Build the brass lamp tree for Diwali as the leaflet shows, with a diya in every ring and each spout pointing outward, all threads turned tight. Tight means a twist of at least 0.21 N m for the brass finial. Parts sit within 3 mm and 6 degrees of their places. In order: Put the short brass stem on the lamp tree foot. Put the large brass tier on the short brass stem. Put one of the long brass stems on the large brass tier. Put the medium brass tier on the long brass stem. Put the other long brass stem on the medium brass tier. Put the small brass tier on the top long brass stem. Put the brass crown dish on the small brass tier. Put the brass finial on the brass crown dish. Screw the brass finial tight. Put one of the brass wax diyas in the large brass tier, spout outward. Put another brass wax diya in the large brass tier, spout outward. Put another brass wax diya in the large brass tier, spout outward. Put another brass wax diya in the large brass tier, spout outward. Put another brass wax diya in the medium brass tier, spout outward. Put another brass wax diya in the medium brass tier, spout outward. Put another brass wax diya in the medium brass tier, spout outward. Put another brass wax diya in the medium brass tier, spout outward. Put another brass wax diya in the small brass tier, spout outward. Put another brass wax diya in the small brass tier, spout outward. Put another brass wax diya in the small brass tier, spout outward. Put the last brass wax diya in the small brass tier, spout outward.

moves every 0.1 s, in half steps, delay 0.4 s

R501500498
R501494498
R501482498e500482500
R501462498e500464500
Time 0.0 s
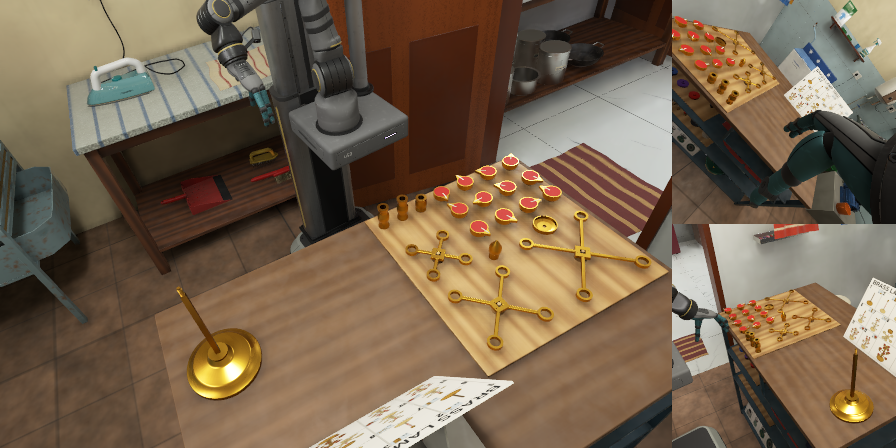C545 R440635470500600500550500413081t513490603i518589604m503590605e469594555

R501444498e501448498
R501434498e501442498
R501434498e501442498
R501438498e501442498
R499450497e500442500
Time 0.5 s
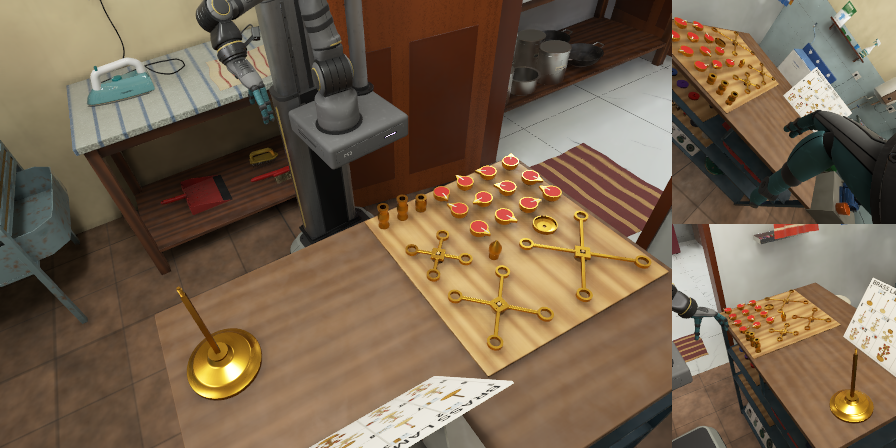C545 R440632470500600500550500413081t513490603i518589604m503590605e469592555

R499466497e499454502
hold
R501494498
hold
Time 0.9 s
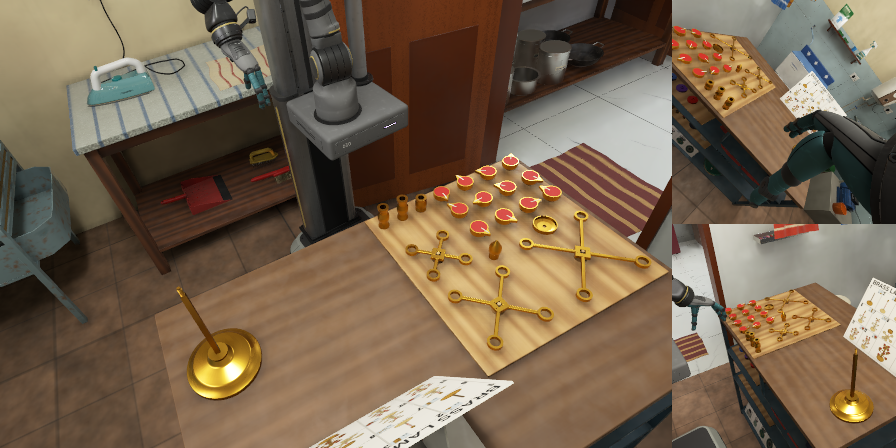C545 R441622470500600500550500413081t513490603i518589604m503590605e469583555

hold
hold
B506496499
B516490496
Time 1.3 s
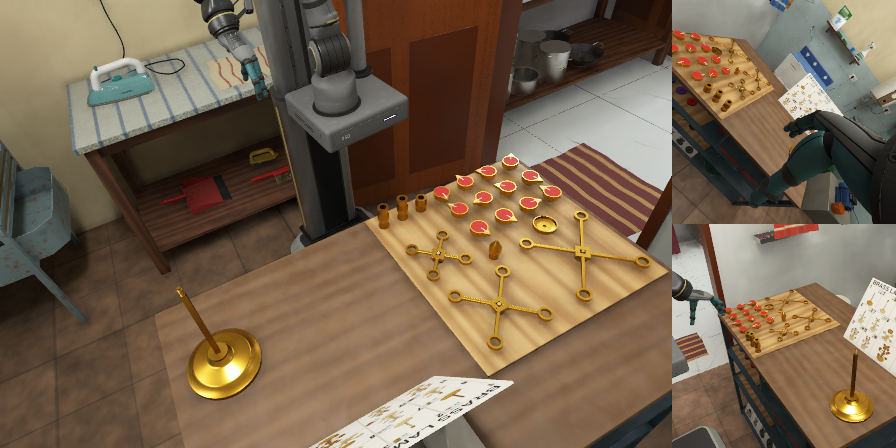C545 R440618470500600500550500413081t513490603i518589604m503590605e469577555

B529481493
B540474490
B548468489
B553465488
B554464487
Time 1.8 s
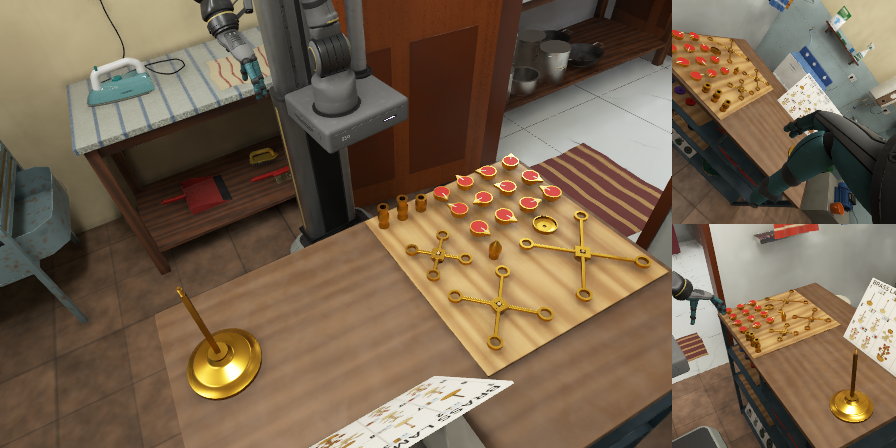C545 R440618470500600499550500413081t513490603i518589604m503590605e469577552

B551466487
B545470489
B536477492
B524485495
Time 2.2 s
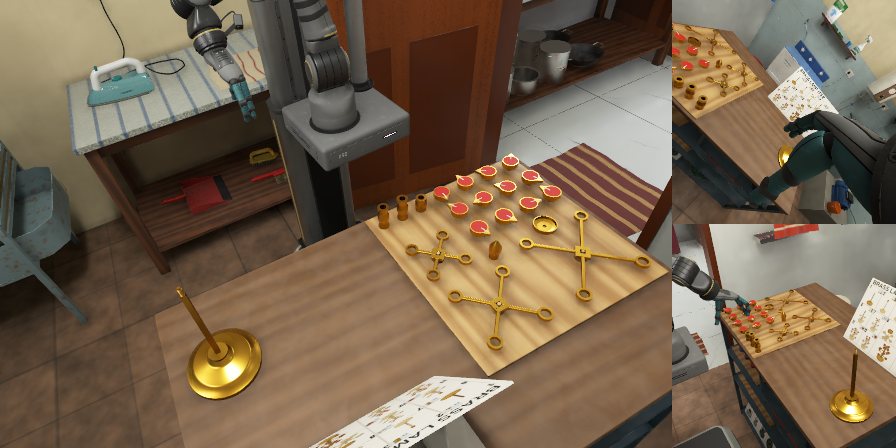C545 R437618450500600500547500412081t513490603i518589604m503590605e467577531

B511493497
hold
hold
hold
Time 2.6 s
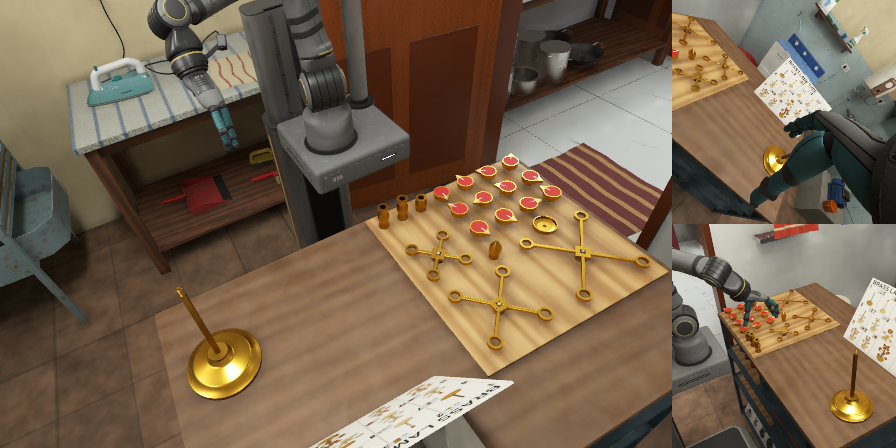C545 R431618427500600500544500410081t513490603i518589604m503590605e465577509

hold
R516518479502492497500t500502501i500498501m500497500
R533538462503482495500t500508501i500492501m500492500
R559562441506468490500t500511501i500489501m500488500
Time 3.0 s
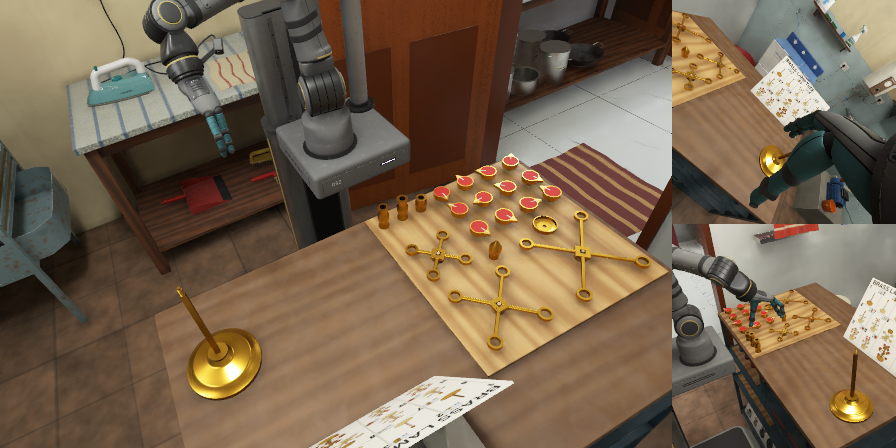C545 R430618423500600500544500410081t513490603i518589604m503590605e464577506

R576576431509460489500t500513500i500488500m500488500
R592586435510454487500t500511500i500489500m500488500
R603588444510452487500t500512500i500489500m500488500
R611590459511452485500t500505500i500498500m500499500
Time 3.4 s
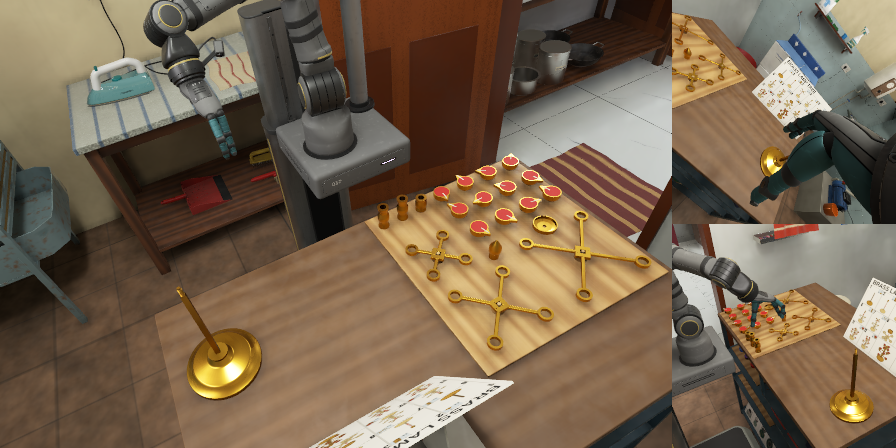C545 R431619422501600500545500411081t513491604i518588605m503588605e465577504

R617588472512452486500t501515498i500492499m500496499
R621586486514452487500t500503500i500496500m500496500
R626582498515452490500t500502500i500496500
R629580512515452490500t500501500i500498500m500499500
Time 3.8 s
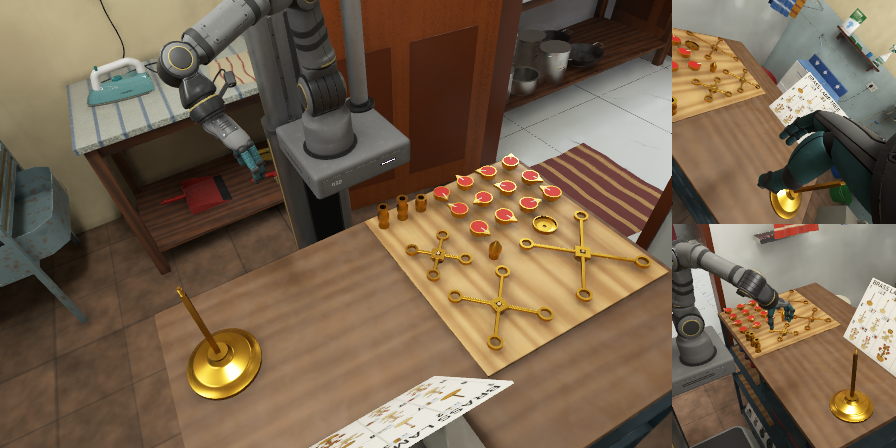C545 R444632412507600506565501424051t513507605i518570606m503571605e471577487

R631576521514452492500t501514497i500491498m500497499
R630574530514454492500t500499500i500499500m500498500
R632570536516456493500
R630570542516456496500i500504501
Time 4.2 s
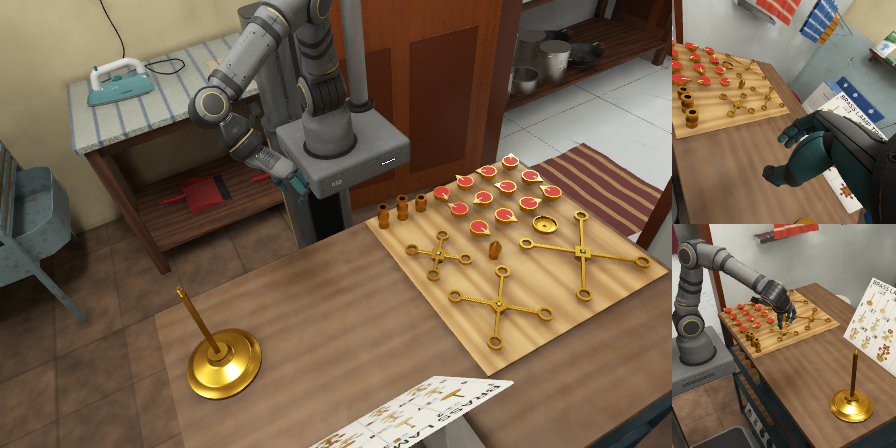C545 R463646409510598516582500443038t513515604i518565605m503566605e476580476

R629568544516456496500i500502500e548518477
R626570549515456497500e552522477
R626570553515458497500
R623570559515458497500
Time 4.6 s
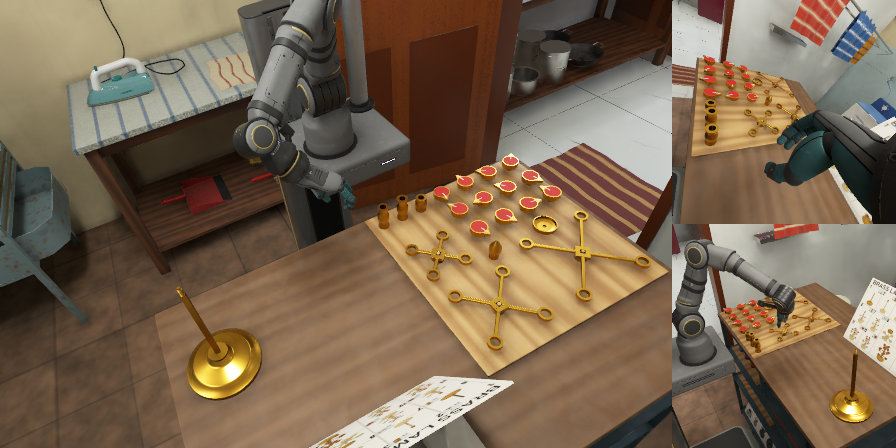C545 R483657413509596526594500466033t513518604i518562605m504564605e481581472

R619570566514458499500
R611570575514460499500
R604570584513462501500
R591568595513466501500
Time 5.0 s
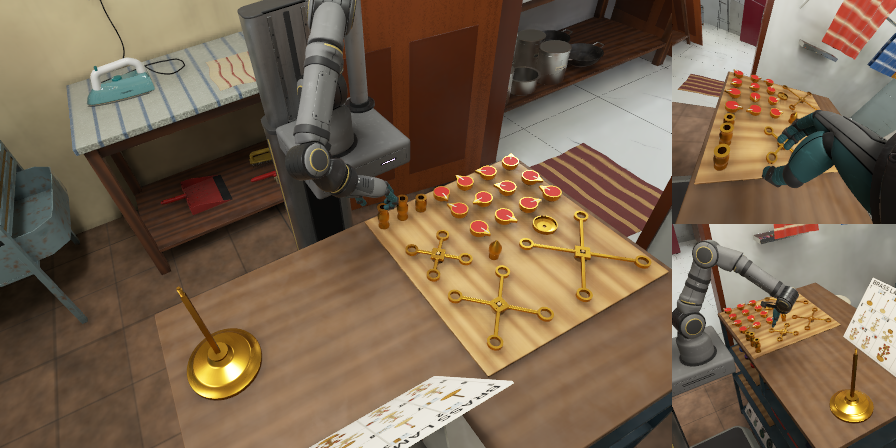C545 R503668420504593535599501489037t513514604i518564605m504564605e489585469

R577568599511468501500e550522505
R559566587509476500500e546522503
R543560566506482501500
R524544539
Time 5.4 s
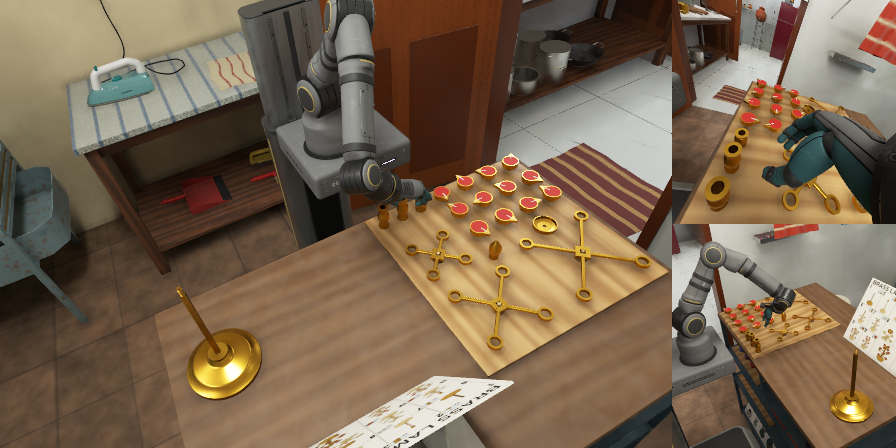C545 R518678430496591542600500508037t513514604i518564605m504564605e496589466

hold
hold
hold
hold
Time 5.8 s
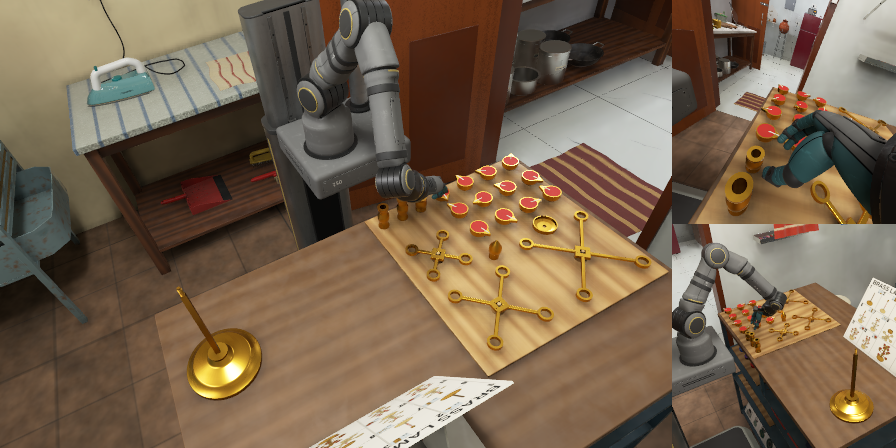C545 R530688444488588546597500524037t513514604i518564605m504564605e504592466

hold
hold
hold
R499498497
hold
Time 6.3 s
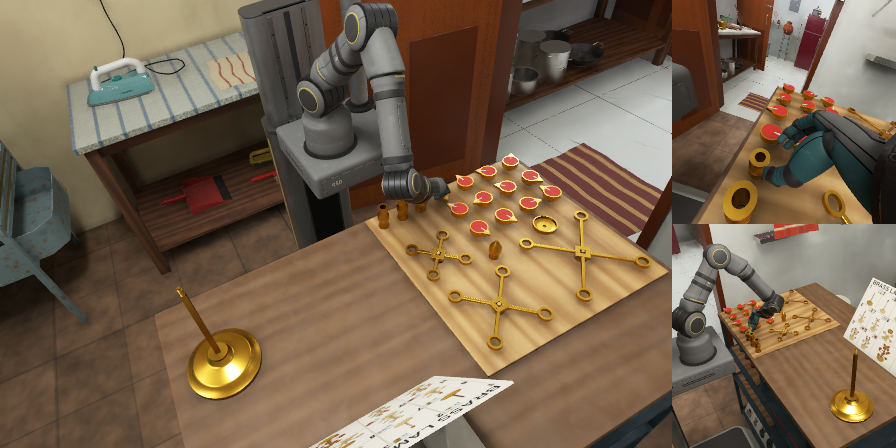C545 R532693448487588547596500527037t513514604i518564605m504564605e505594466

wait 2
R491508516500494500500
R483518530500488500500t500503500i500498500m500497500
R483530534500486500500t500505500i500496500m500495500
R485534526500488500500i500496500m500495500
R491528516t500504500i500496500m500495500
Rt500504500i500496500m500495500
Ri500496500m500495500
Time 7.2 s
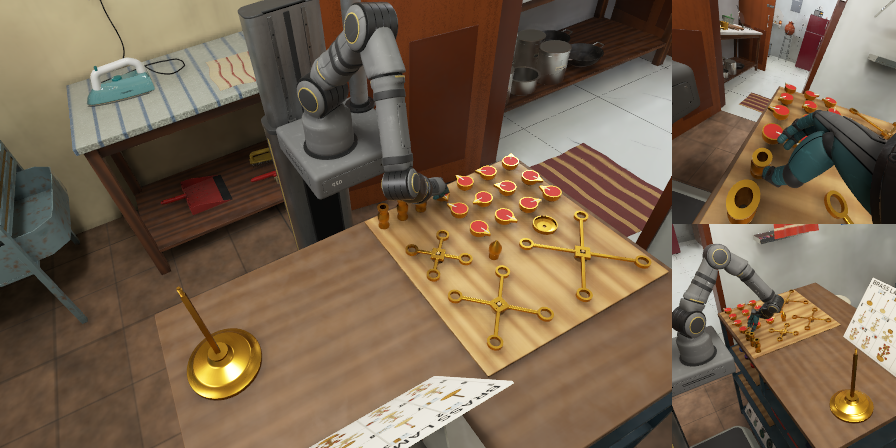C545 R532693448486588546596500528037t513514604i518564605m504564605e505593466

Rt500499500i500496500m500501500
Rt499500500i500499500m500499500
Rt500505499i500498499m500497499
Rt500509498i500495498
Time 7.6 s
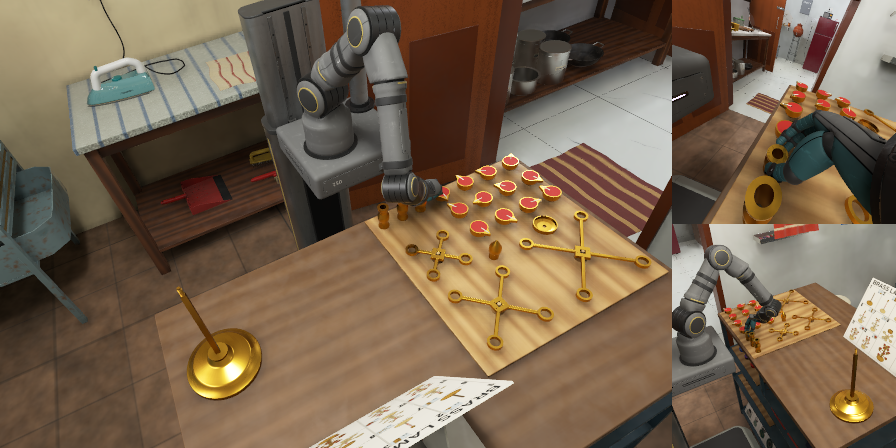C545 R530698452483587545594500534027t513520604i518559605m504558605e507595465

Rt500507499i500496499
Rm500496499
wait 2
R498494499
R498488499
R498478499
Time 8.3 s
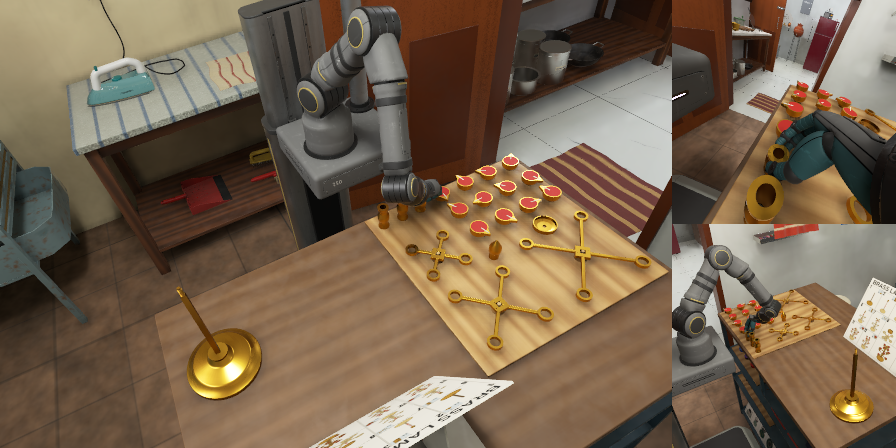C545 R530698453483588545594500534023t513521604i518556605m503557606e507595465

R500466496500502500500
R501446482500508500500
R505426464500518500500t501507498
R505406438500530500500t501509498i499495499
R508394417500542500500t501510498
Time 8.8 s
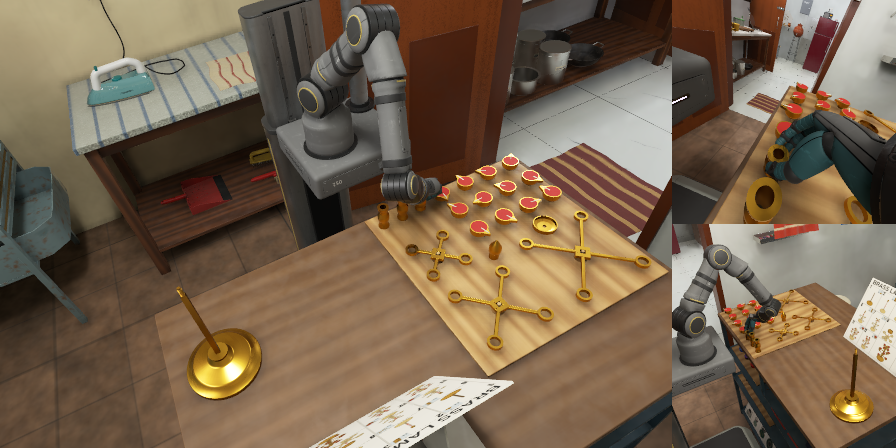C545 R530696453483588545594500534023t513521604i518556605m503556606e506594465

R509386404500548500500i500494499m500495498
R508382397501552498500e469476519
R507382396501552498500
R502384395500554500500
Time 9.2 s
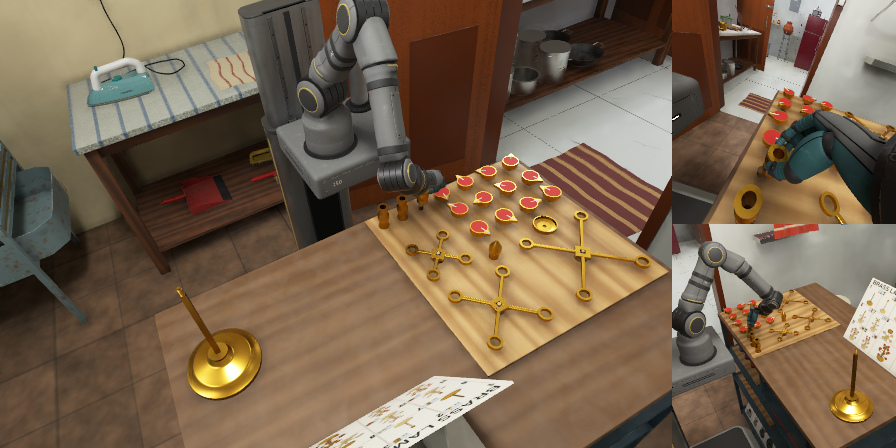C545 R531685447488588546597501525022t513521604i518556605m503556606e502590468

R494392398498554499500
R482400398498554499500
R468410399498554499500
R456420399500554500500
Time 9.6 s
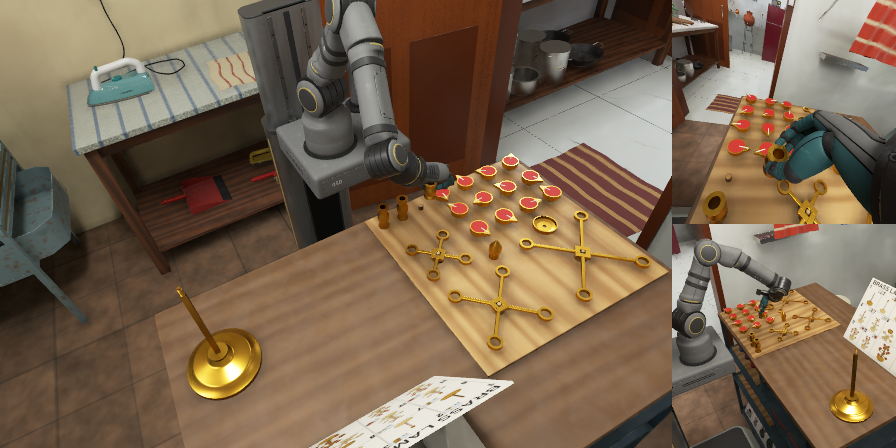C545 R532668431501588548600500498022t513521604i518556605m503556605e496586471

R441432402500556500500
R429442402500554500500
R415454403498554499500
R405462404497554501500
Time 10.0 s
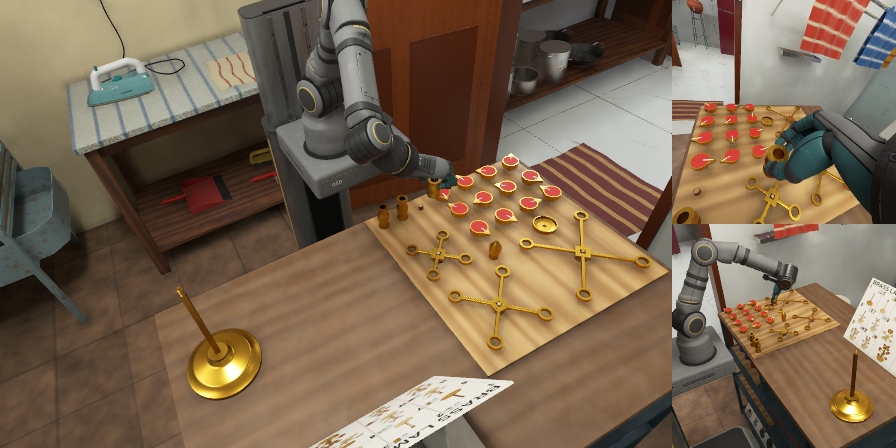C545 R531654418513588546596500473022t513521604i518556605m503556605e493584472

R392472406497554501500e487510474
R382480408499554502500e488514468
R374488410500554500500e488518461
R368494413500554500500e481522457
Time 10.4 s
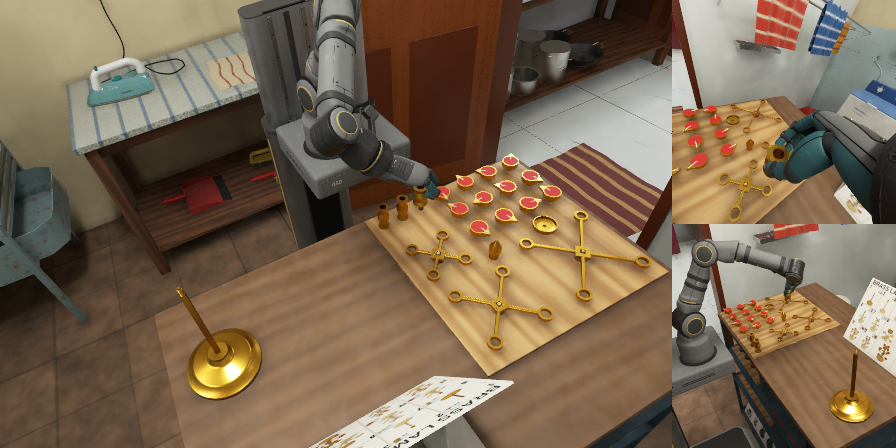C545 R522644402525588540584500446022t513521604i518556605m503556605e490584471

R366496417499554502500e477524455
R364496420499552502500e473528455
R363494422499552502500e470528455
R361494425499554502500e466530455
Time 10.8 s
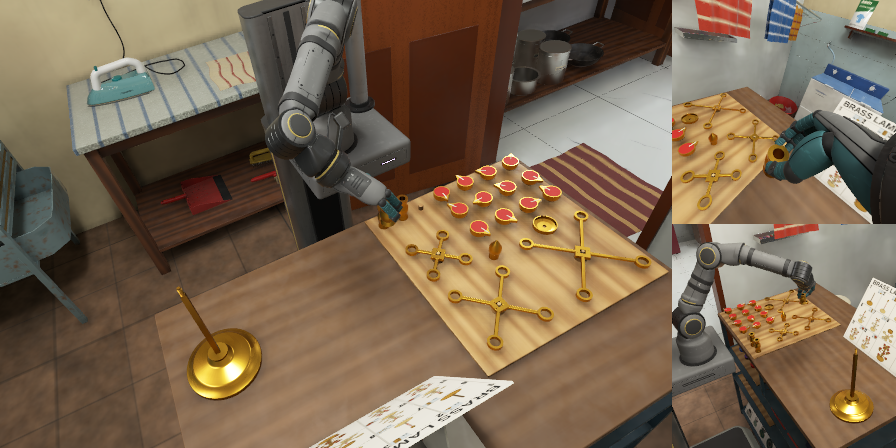C545 R502640386536588530563500422022t513521604i518556605m503556605e487586466

R361492430497554501500e464530459
R362490435497554501500
R363488442499554502500
R363484450499556502500
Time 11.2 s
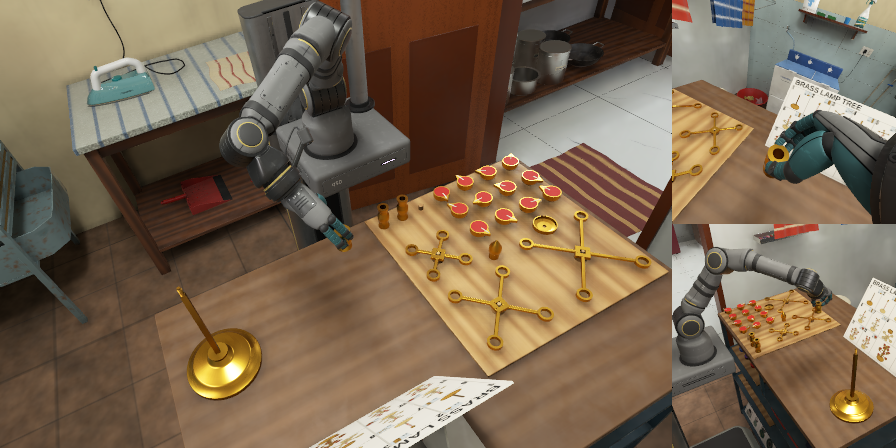C545 R484640375542588520542501409022t513521604i518556605m503556605e484590458

R363480458499556502500
R365476467499556502500
R366472477499554502500
R367470484499554502500
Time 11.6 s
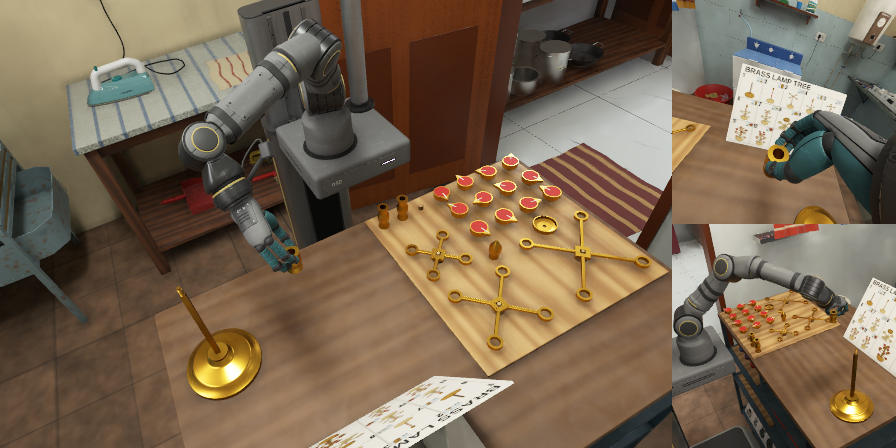C545 R460638363546589506511501401022t513521604i518556605m503556605e477595452

R368470489499554502500e460524486
R374470490499552502500
R392484491499546502500
R416500494499536502500
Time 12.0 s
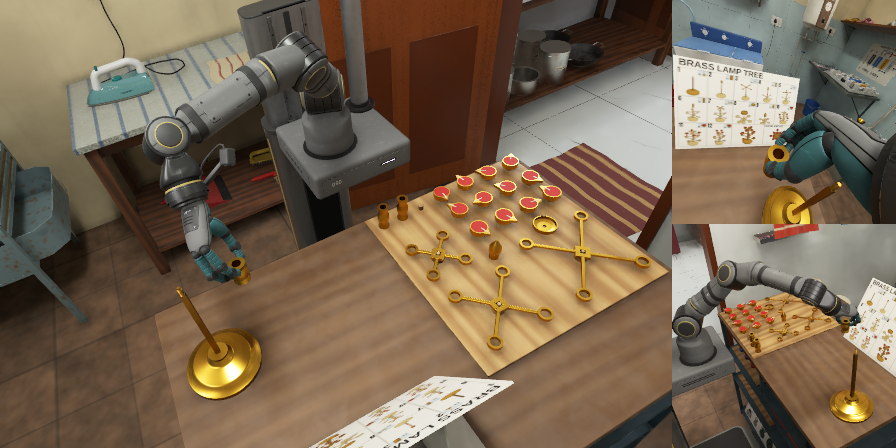C545 R439635357545589492482501402022t513521604i518556605m503556605e470599449

R447506495
R473506499500512500500
hold
R497500501500502500500
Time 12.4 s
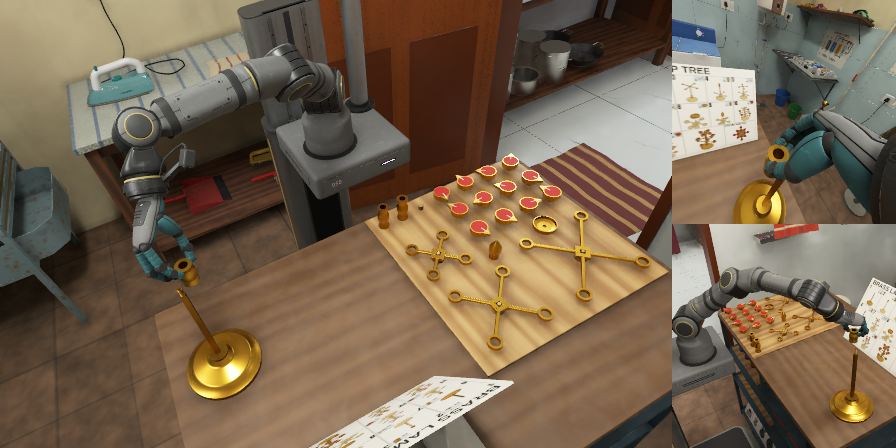C545 R422631356541589482459501409022t513521604i518556605m503556605e463602446

hold
hold
R503500499
hold
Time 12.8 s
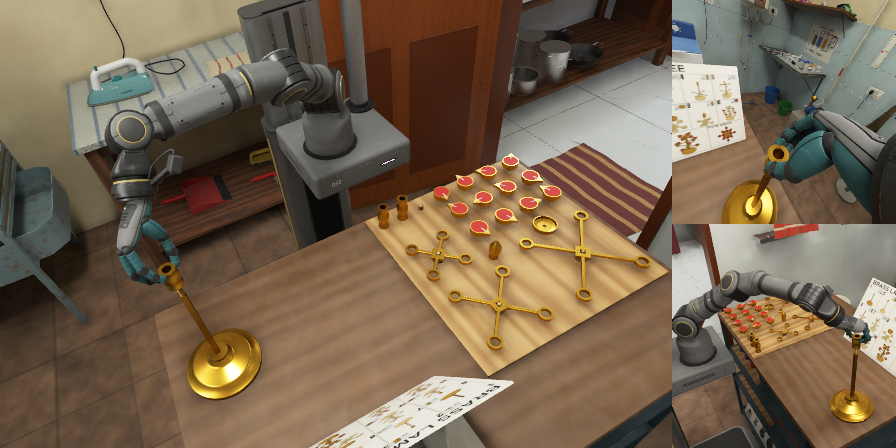C545 R415632355539589478450500413022t513521604i518556605m503556605e461604446

R503502499498500499500
R503508499
R503518499498500496500
R503526499
R500532500
R500534500
R500534500
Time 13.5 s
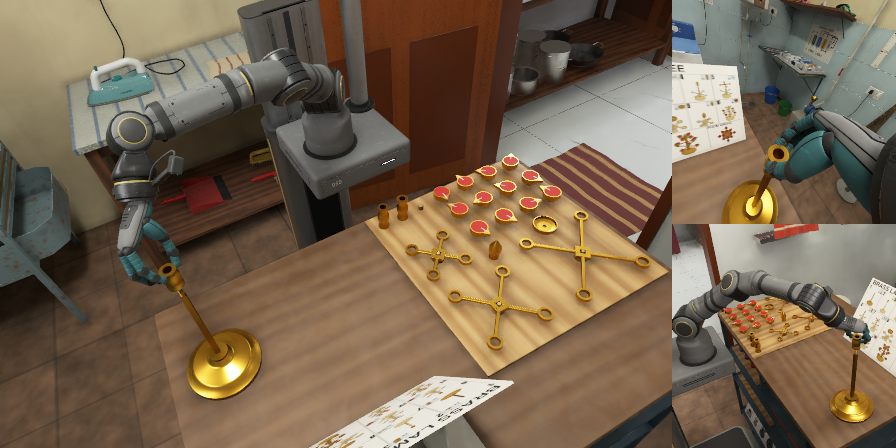C545 R415633355539589477450500414022t513521604i518556605m503556605e462604446

R500534500
R502528501
R502520501
hold
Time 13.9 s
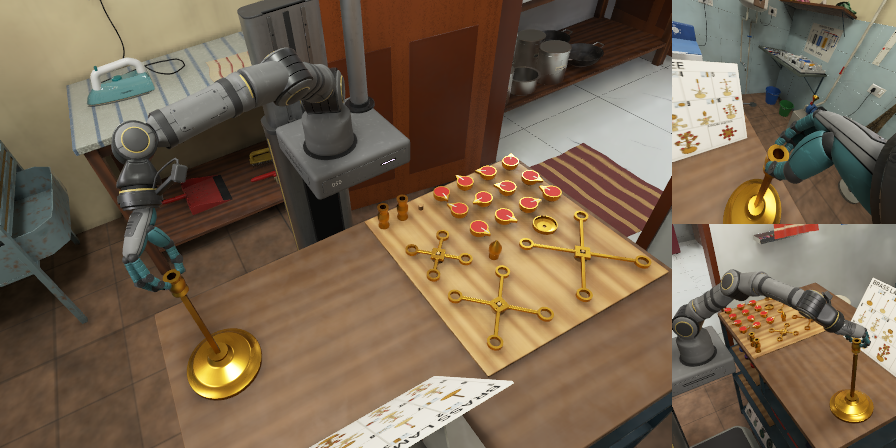C545 R416637355540588477450500413022t513521604i518556605m503556605e462604446

Rt500510497i499495498m501496499
hold
hold
hold
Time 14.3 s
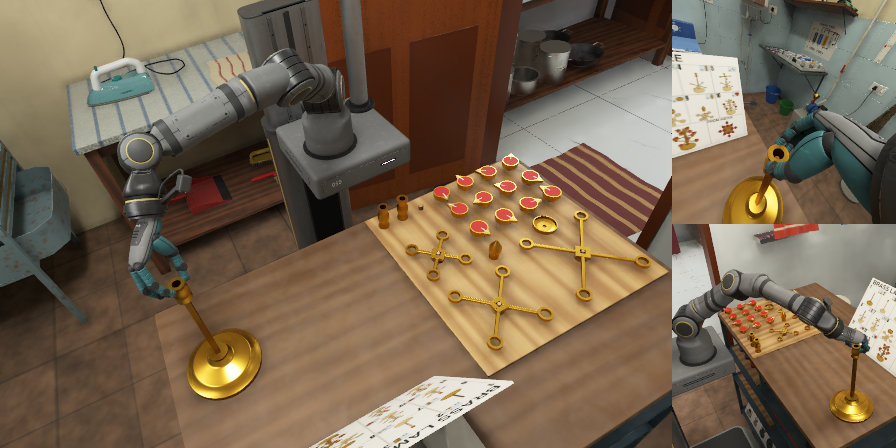C545 R415642355540588476450500414022t513521604i518556605m503556605e463604445

hold
hold
R502498501
hold
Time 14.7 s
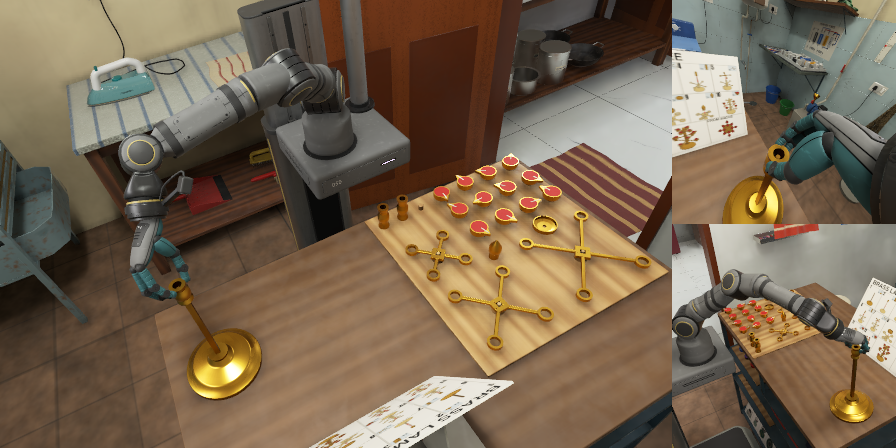C545 R416642355540588476450500413022t513522604i517556605m504556605e463604445

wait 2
R502526501
R500556500
R500584500e511518485
R500596500
R502600501
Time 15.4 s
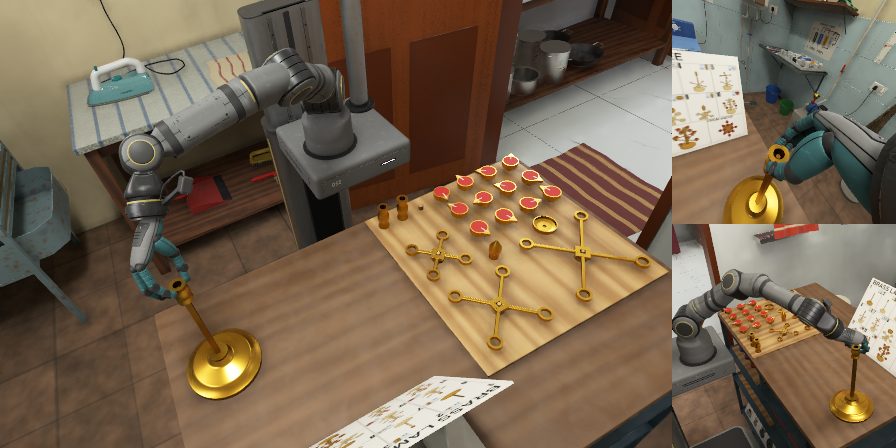C545 R416642355540588477450500413022t512522604i517556605m504556606e464604445

R502600501
R502602501
R500602500
R502602501
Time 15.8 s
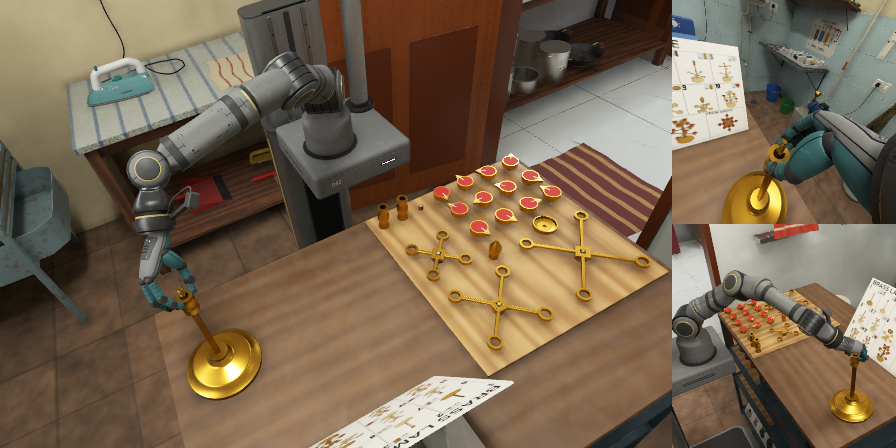C545 R416653355541588477450500413022t512522604i517556605m504556606e465606444

R500600500
R500586500
R500572500e495534485
R502552501
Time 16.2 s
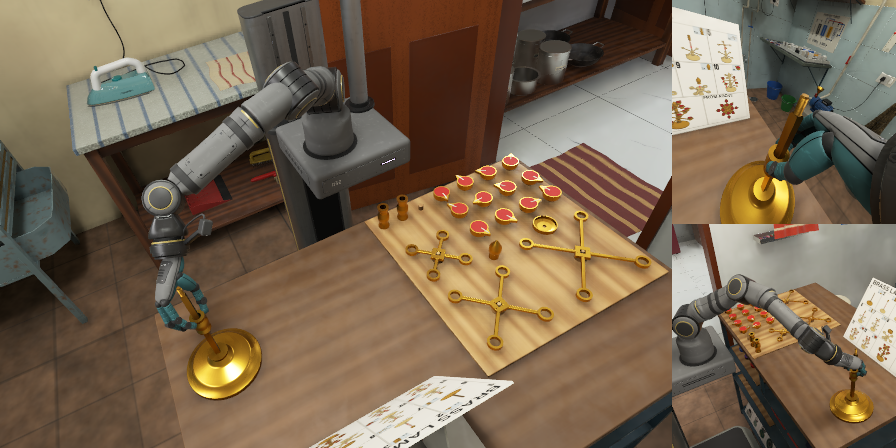C545 R416668355540588477450500413022t512522604i517556605m504557606e464610441

R502538501
R502524501
R500512500
hold
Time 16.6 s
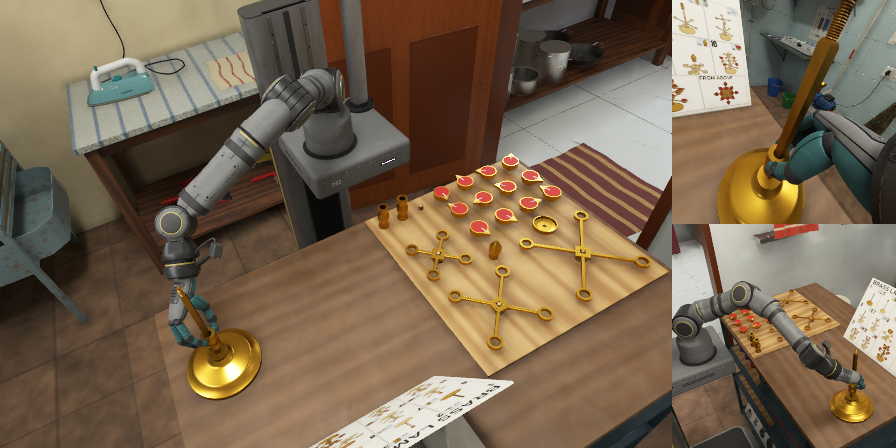C545 R416682355540588477450500413022t512522604i517556605m504557606e462615439

hold
hold
Rt501505499i500497499m500497499
Rt499500500i500499500m500499500
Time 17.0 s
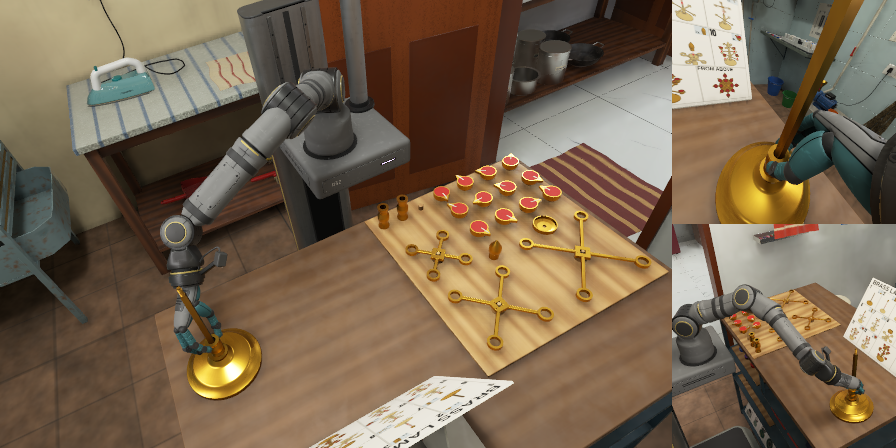C545 R416687355540588477450500413022t512522604i517556605m504557606e462618438

R502496501t500499500i500501500m500501500
Rt500499500i500502500m500502500
Rt500498500i500503500m500503500
R499494502t500501500i500499500m500500499
R494480510500498500500t500495500i500505500m500506500
R485464526500494500500t500489500i500511500m500511500
R468452556499488502500t500487500i500514500m500513500
R460452583501482503500i500509500
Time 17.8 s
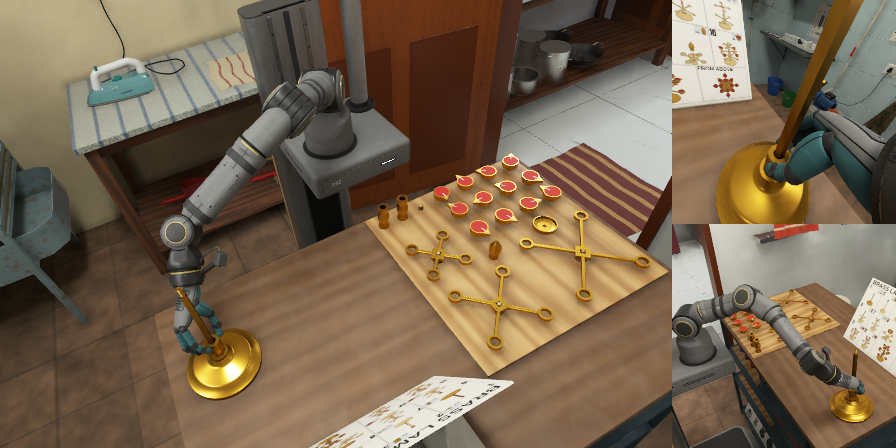C545 R416687355540588477450500414026t512520604i518558605m504558606e462618438

R484456601501476503500
R522462602502470501500
R575472587502466501500t501499500e539432536
R615482565502468501500e560436536
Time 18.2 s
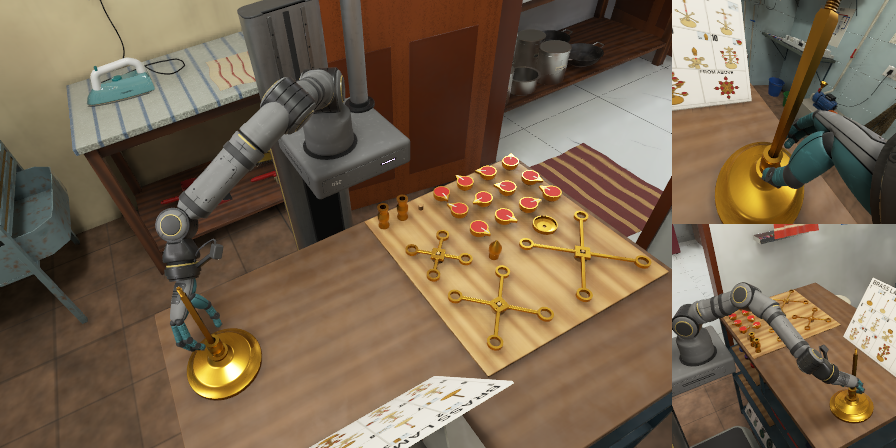C545 R414683358541588477452500412045t512511604i518568605m504569606e462615439

R641492544502470501500
R652500529502472501500
R656504517503474502500
R656506513503476502500
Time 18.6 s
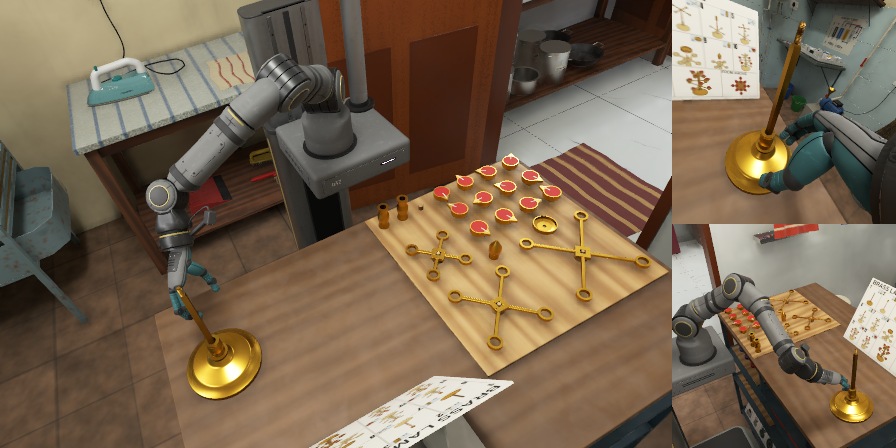C545 R413678372542589482462499408054t512506604i518572605m504573605e462605445

R658506510502476501500
R656506509502478501500e553468540
R656506509502478501500e552474539
R655506508502478501500
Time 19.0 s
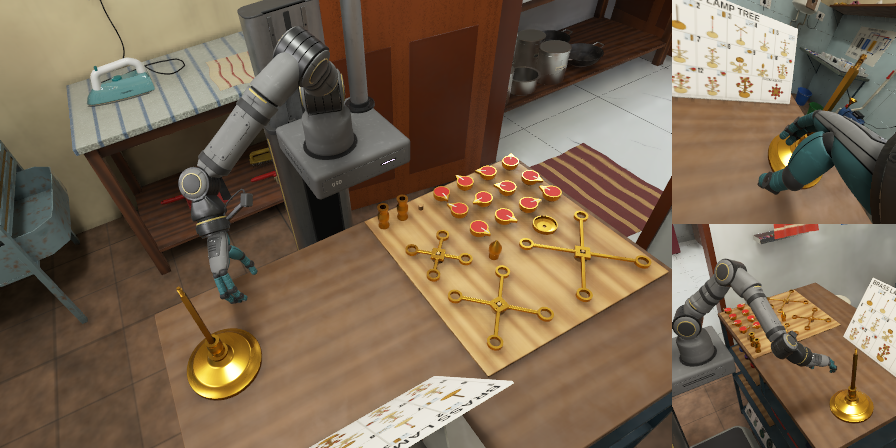C545 R436677380543590489478499402054t513506604i518572605m504573605e473596451

R655506508502478501500
R655506508500478500500
R655506508500478500500
R655506508499478502500
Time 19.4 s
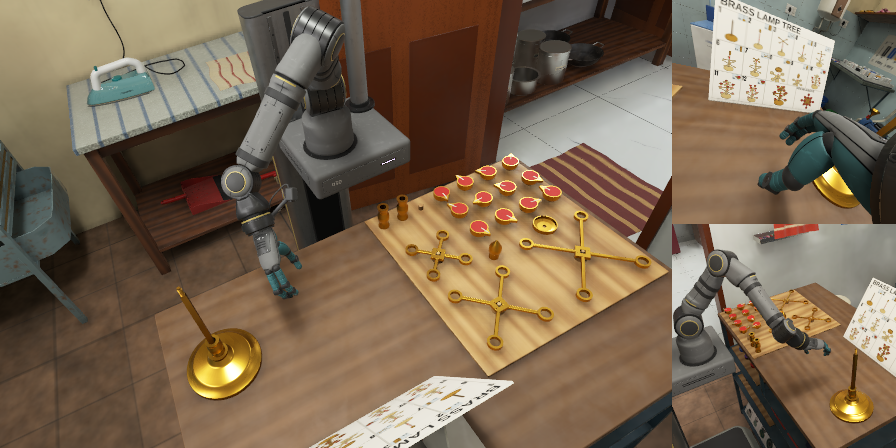C545 R460678381543590495490500401054t513506604i518572605m504573605e481590457

R655506508499478502500
R655504508499478502500
R655504508500478500500
R655506508502478501500e548512509
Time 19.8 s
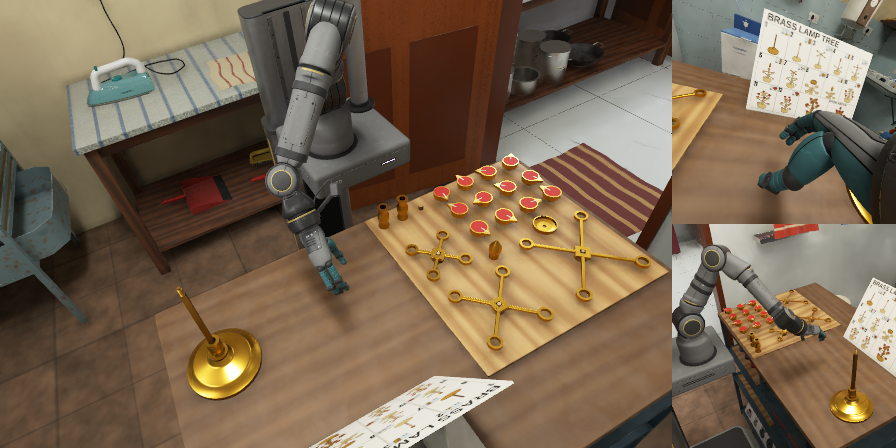C545 R481678382543590500500500400054t513506604i518572605m504573605e487588462

R655508508502478501500
R655508508499480502500
R655508510499480502500
R654508512499480502500
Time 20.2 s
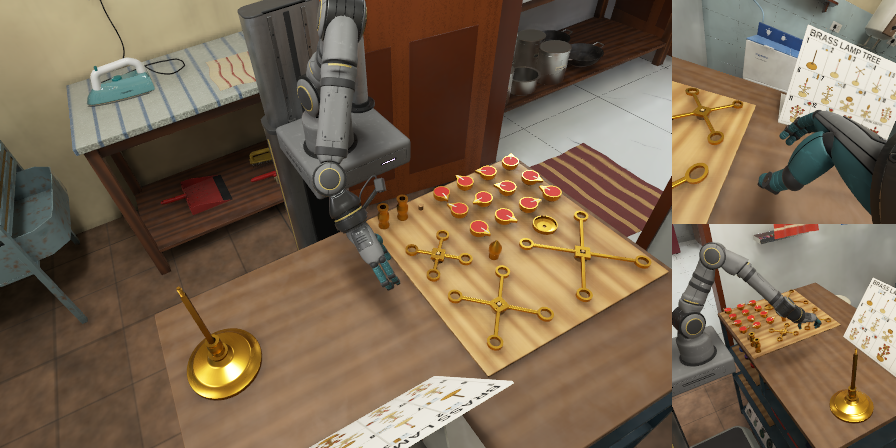C545 R508679384541591505513500401054t513506604i518572605m504573605e493587465

R652510515499478502500
R653514518500478500500
R652516520498478499500
R653518523498476499500e562550501
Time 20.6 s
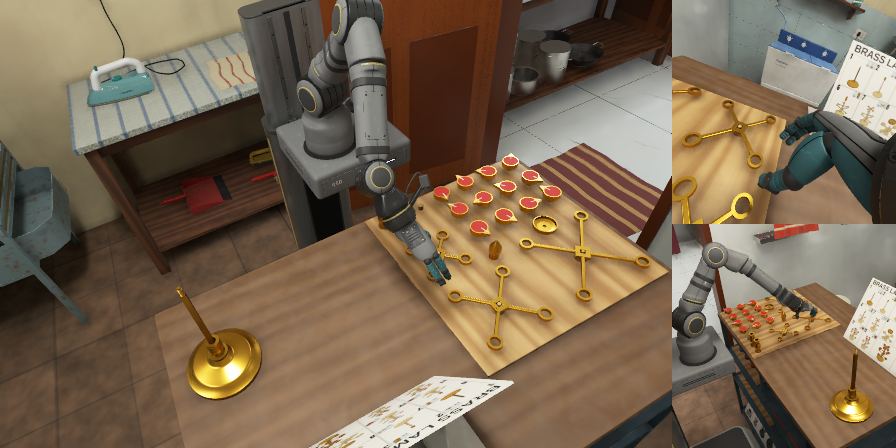C545 R531681385540591510524500403054t513506604i518572605m504573605e500590466

R651520526497476501500
R649524530499476502500
R646526535499476502500
R645530537499476502500
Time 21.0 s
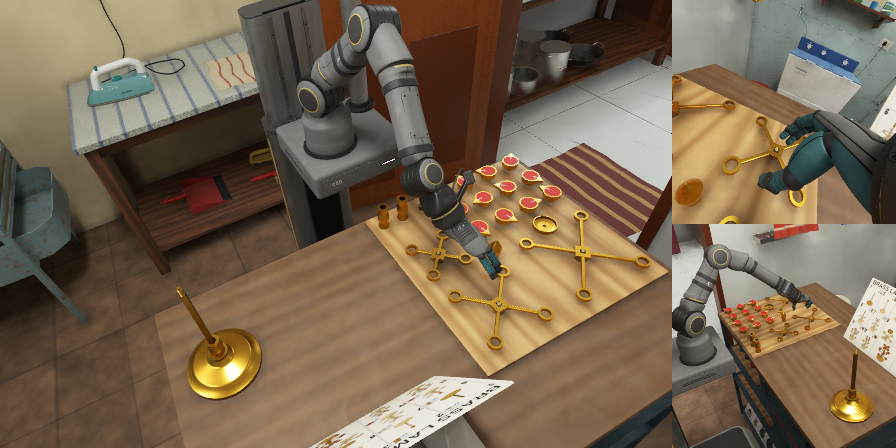C545 R555683387537592515535501406054t513506604i518572605m504573605e508595465

R641532539498478499500
R637536539498478499500
R612540534498482499500
R585542525498486499500
